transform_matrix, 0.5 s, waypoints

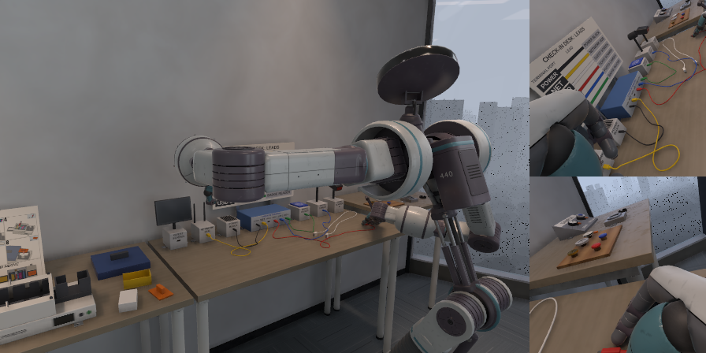R 620 -461 817, 77 -6 -63, -10 -99 -4, 5, tips 23 39 154, 24 75 155, 8 54 93. L 594 493 1086, 15 -10 -98, -60 78 -17, 9, tips 24 -38 133, 26 -80 135, 9 -54 93. Base. Camera -559 1058 1425, 81 -56 -18, -57 -82 0
right matrix: 0.626 -0.105 0.773 0.620 -0.094 -0.994 -0.059 -0.461 0.774 -0.036 -0.632 0.817; gripper: 0.005; thumb: 0.023 0.039 0.154; index: 0.024 0.075 0.155; middle: 0.008 0.054 0.093
left matrix: -0.785 -0.603 0.145 0.594 -0.618 0.780 -0.103 0.493 -0.051 -0.171 -0.984 1.086; gripper: 0.009; thumb: 0.024 -0.038 0.133; index: 0.026 -0.080 0.135; middle: 0.009 -0.054 0.093
base: 0.000 0.000 0.000

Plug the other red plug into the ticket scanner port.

right matrix: 0.631 -0.105 0.769 0.619 -0.096 -0.994 -0.057 -0.461 0.770 -0.038 -0.637 0.811; gripper: 0.000; thumb: 0.021 0.050 0.153; index: 0.025 0.065 0.156
left matrix: -0.785 -0.603 0.144 0.595 -0.618 0.780 -0.103 0.492 -0.051 -0.170 -0.984 1.086; thumb: 0.024 -0.037 0.133
